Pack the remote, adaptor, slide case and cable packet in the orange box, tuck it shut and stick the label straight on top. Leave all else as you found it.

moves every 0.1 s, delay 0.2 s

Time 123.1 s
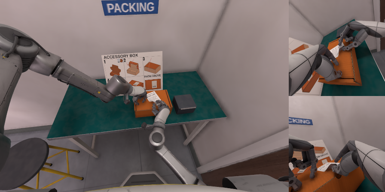C550 R519643355473540588572448546003t516536634i518563636m506547580r489544571e570647235 L495645358502600502415503448010t515468634i517431635m507453581r489456571e406541326 E497550

Rt501504500
Rt501504500
Rt501504500i500498500e504500505
R500500500t501505500i500501500
R499500500t501506500e507499508 Lt500501501
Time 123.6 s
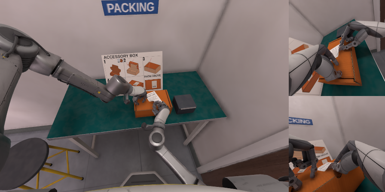C550 R519643355473540588572448546000t517540635i518557636m506547580r489544571e570647235 L495645358502600502415503448010t515468634i517431635m507453581r489456571e406541326 E497550

R499501500t501513495i502487495m500500499r500500499e508499510
R499501500t502524489i505473487m501500496r500500497e509499510
R499501500t504533482i508464480e507499509
R500501499t504534483m500500497r500500497e507499508
Rt504533483i507469482m500500497r500500497
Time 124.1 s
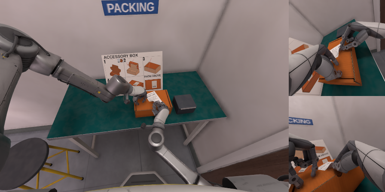C550 R518644355473540588572448546000t517543634i518554635m507547577r489544569e575647239 L495645358502600502415503448010t516468634i517431635m507453581r489456571e406541326 E497550

Rt504533483m500500497r500500497
Rt504533483m500500497r500500497
Rt504533483m500500497r500501497
Rt504533483m500500497r500501497
Rt504533483m500500497r500501497
